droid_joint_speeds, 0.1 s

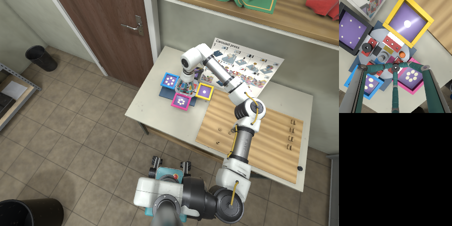R joints 97 20 -82 69 -93 98 53, 637 -17 103, 0 -1 -100, -100 7 0, 20, tips 0 -16 198, 15 8 199, -14 8 199. Torso joints 260. Base. Camera 138 4 958, 35 6 -93, 16 -99 0

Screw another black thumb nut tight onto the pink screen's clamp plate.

[0.00, 0.00, 0.01, -0.02, 0.01, 0.01, 0.16, 0.97, 0.000, 0.000, 0.000, 0.000, 0.000, 0.000, 0.000, 0.000, 0.000, 0.000, 0.000, 0.000, 0.00]
